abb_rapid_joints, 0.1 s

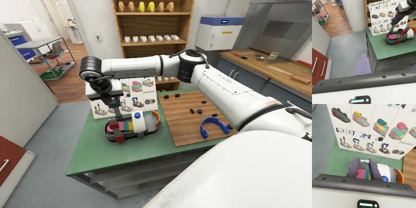R joints 93 20 -90 86 -113 89 86, 593 -100 159, 40 -15 -90, -34 -94 0, 35. L joints 58 109 -52 131 -72 39 -7, 436 331 258, 66 -38 -65, -50 -87 0, 0. Torso joints 387. Base. Head -35 42. Camera 139 -48 523, 61 -42 -67, -57 -82 0
T_ROB_R: MoveAbsJ [93.0,19.9,-90.5,85.8,-112.6,88.8,85.7], vmax, fine, tool0;
T_ROB_R: g_MoveTo 35.3;
T_ROB_L: MoveAbsJ [58.0,108.6,-52.2,130.7,-72.4,39.5,-7.2], vmax, fine, tool0;
T_ROB_L: g_MoveTo 0.0;
Set_torso [387.4];
Set_base [0.0,0.0,0.0];
Set_head [-34.7,41.8];

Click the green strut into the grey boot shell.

T_ROB_R: MoveAbsJ [92.6,20.0,-90.7,85.9,-113.0,88.4,86.0], vmax, fine, tool0;
T_ROB_R: g_MoveTo 0.3;
Set_base [-0.1,0.0,0.0];
Set_head [-34.6,41.8];
